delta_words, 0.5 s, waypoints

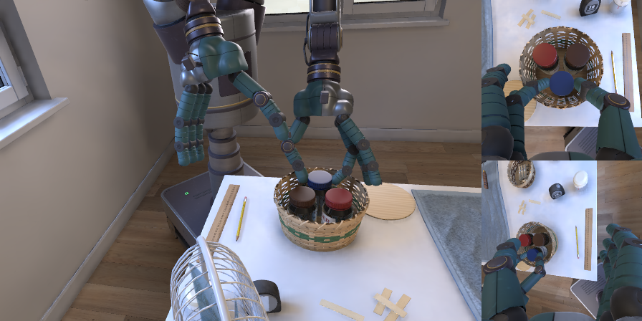R -47 386 699, 19 87 -46, -92 32 21, 202, tips 0 -118 232, 37 115 235, 0 116 234, -37 116 235. L 163 515 731, -11 82 -56, -98 0 19, 53, tips 0 43 231, 37 -128 230, 0 -39 234, -37 -124 232. Camera 632, -4 53 85, 100 8 0

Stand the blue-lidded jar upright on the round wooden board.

R right 0 tipaway 2 cw 10 tipright 5 close 7t500504502i500497500m500496500r500496501 L up 66 close 15t500479494i500504502m500532490r500500500
